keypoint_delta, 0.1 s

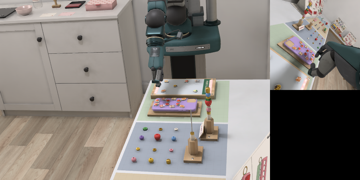R 11 654 1273, 0 100 -1, -22 -1 -97, 15, tips 17 25 108, 17 67 108, 7 44 69. Camera 733, -6 46 88, 99 12 0

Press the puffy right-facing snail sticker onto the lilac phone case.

R523479538503500517499501488t498490501i499511499m500500505
